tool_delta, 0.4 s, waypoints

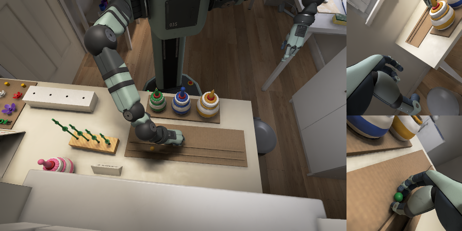R 18 710 255, 0 100 0, 99 0 16, 23, tips 13 20 105, 20 56 105, 5 55 105, -8 34 55. L 453 517 558, 0 100 0, 27 0 96, 38, tips 13 -5 95, 13 -74 96, 5 -37 62, -8 -34 55. Base. Camera 1478, 2 88 47, 100 -2 0

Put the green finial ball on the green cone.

R500500503500500500477t500507500i500493500m500492500r500500500 L500500500500500500501t500500500i500500501m500500500r500500500 B500500500
